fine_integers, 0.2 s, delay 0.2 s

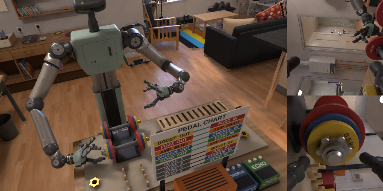R 568 -143 97, 18 98 4, -1 -4 100, 71, tips 0 -46 145, 23 102 129, 0 43 146, -23 102 130. L 437 187 291, 19 -98 4, 2 -4 -100, 100, tips 0 60 145, 23 -102 129, 0 -58 146, -23 -102 129. Base. Camera 1323 -58 980, -78 20 -59, 31 95 -8
56840,-14294,9686,1813,20823,21628,7053,0,-4569,14504,2303,10214,12902,0,4254,14630,-2303,10163,13010,43663,18658,29056,-1868,20690,-21582,10014,0,5960,14520,2303,-10218,12941,0,-5824,14639,-2303,-10228,12924,0,0,0

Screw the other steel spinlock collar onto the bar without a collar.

56551,-16324,10493,1821,20831,21628,7012,0,-4510,14504,2303,10184,12974,0,4205,14629,-2303,10359,12814,43670,18688,29043,-1879,20695,-21585,10022,0,5962,14516,2303,-10171,12929,0,-5792,14643,-2303,-10235,12916,-1,-3,1
